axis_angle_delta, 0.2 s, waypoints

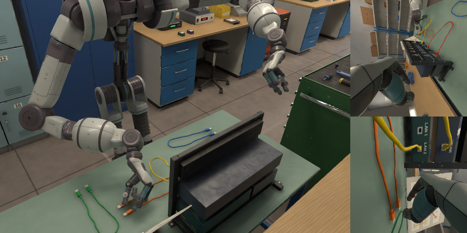R 568 -335 807, 27 -76 -59, 95 30 5, 13, tips 21 34 153, 23 82 155, 9 54 93. L 666 400 1123, 76 -3 -64, 0 100 -6, 12, tips 21 -35 153, 23 -81 155, 9 -54 93. Base. Camera 1205 -675 1710, -63 54 -57, 63 78 4

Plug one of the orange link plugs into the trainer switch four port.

right position: 0.1 0.1 -1.4; gripper: 1.3; thumb: 0.0 0.0 0.0; index: 0.0 0.0 0.0; middle: 0.0 0.0 -0.1
left position: 0.0 0.0 0.0; gripper: 1.2; thumb: 0.0 0.0 0.0; index: 0.0 -0.1 0.0; middle: 0.0 0.0 0.0
base: 0.0 0.0 0.0
